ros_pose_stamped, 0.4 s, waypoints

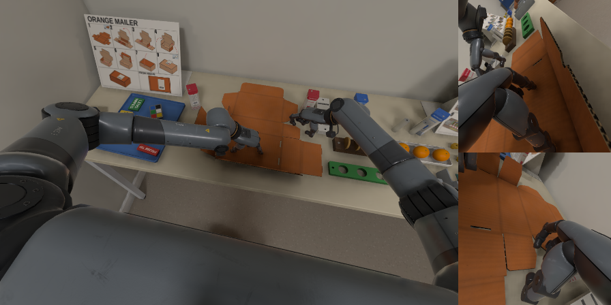R 660 -180 20, 4 11 -99, 58 81 11, 28, tips 17 16 108, 27 77 109, 6 44 75, -13 41 67. L 509 22 16, 14 1 -99, -23 97 -2, 69, tips 17 13 122, 29 -102 125, 6 -44 75, -13 -40 67. Base. Camera 115 14 672, 49 10 -87, 21 -98 0
right_pose: {position: {x: 0.6599, y: -0.1803, z: 0.0196}, orientation: {x: 0.304, y: 0.951, z: 0.058, w: 0.002}}
right_gripper: {position: 0.0282}
right_thumb: {thumb_x: 0.0172, thumb_y: 0.0157, thumb_z: 0.1076}
right_index: {index_x: 0.0267, index_y: 0.0769, index_z: 0.1090}
right_middle: {middle_x: 0.0056, middle_y: 0.0441, middle_z: 0.0749}
right_ring: {ring_x: -0.0131, ring_y: 0.0405, ring_z: 0.0669}
left_pose: {position: {x: 0.5095, y: 0.0217, z: 0.0165}, orientation: {x: -0.117, y: 0.991, z: -0.002, w: 0.068}}
left_gripper: {position: 0.0694}
left_thumb: {thumb_x: 0.0172, thumb_y: 0.0132, thumb_z: 0.1217}
left_index: {index_x: 0.0286, index_y: -0.1017, index_z: 0.1249}
left_middle: {middle_x: 0.0056, middle_y: -0.0437, middle_z: 0.0751}
left_ring: {ring_x: -0.0131, ring_y: -0.0403, ring_z: 0.0666}
base: {forward: 0.0000, left: 0.0000, turn_left: 0.000}

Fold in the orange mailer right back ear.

right_pose: {position: {x: 0.6596, y: -0.1801, z: 0.0188}, orientation: {x: 0.304, y: 0.951, z: 0.057, w: 0.002}}
right_gripper: {position: 0.0281}
right_thumb: {thumb_x: 0.0173, thumb_y: 0.0158, thumb_z: 0.1082}
right_index: {index_x: 0.0266, index_y: 0.0766, index_z: 0.1094}
right_middle: {middle_x: 0.0056, middle_y: 0.0440, middle_z: 0.0742}
right_ring: {ring_x: -0.0131, ring_y: 0.0408, ring_z: 0.0666}
left_pose: {position: {x: 0.5093, y: 0.0229, z: 0.0119}, orientation: {x: -0.117, y: 0.991, z: -0.001, w: 0.068}}
left_gripper: {position: 0.0710}
left_thumb: {thumb_x: 0.0173, thumb_y: 0.0132, thumb_z: 0.1221}
left_index: {index_x: 0.0296, index_y: -0.1066, index_z: 0.1229}
left_middle: {middle_x: 0.0056, middle_y: -0.0442, middle_z: 0.0751}
left_ring: {ring_x: -0.0134, ring_y: -0.0408, ring_z: 0.0662}
